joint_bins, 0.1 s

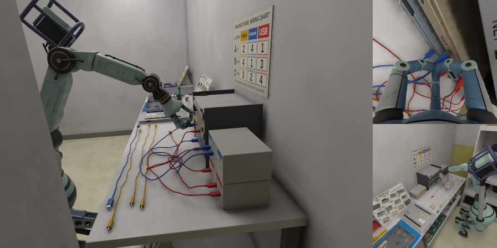R joints 2 7 94 4 31 58, 621 -11 128, 57 1 -82, 38 -89 26, 1, tips 0 -8 133, 7 4 129, -7 7 134. Torso joints 48. Base. Camera 536 -974 448, 8 95 -31, 99 -10 -6

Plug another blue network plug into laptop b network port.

127 129 127 126 128 132 0 128 128 128 128 128 128 128 128 128 128 128 128 128
